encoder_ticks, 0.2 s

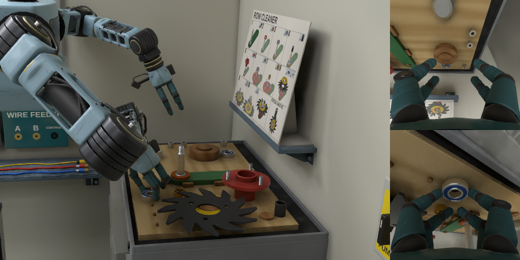R joints 48 41 -91 127 27 -75 -29, 355 -51 39, 35 19 -92, -49 87 -1, 41, tips 18 -28 130, 19 29 131, -19 11 127, -19 -11 127. L joints 79 79 -89 132 60 -69 -31, 450 272 178, 43 0 -90, 0 100 0, 62, tips 18 39 131, 19 -39 131, -19 -38 131, -19 39 131. Torso joints 900. Base. Camera 217 -1198 563, 19 93 -30, 98 -19 4
2598,2514,1017,3488,2358,1195,1721,41,18,-28,130,19,29,131,-19,11,127,-19,-11,127,2950,2941,1031,3548,2730,1258,1692,62,18,39,131,19,-39,131,-19,-38,131,-19,39,131,900,0,0,2048

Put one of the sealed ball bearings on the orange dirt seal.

2610,2517,1030,3506,2381,1179,1719,27,18,-16,128,19,11,127,-19,11,126,-19,-11,127,2950,2941,1031,3548,2730,1258,1693,62,18,39,131,19,-39,131,-19,-39,131,-19,39,131,900,0,0,2048
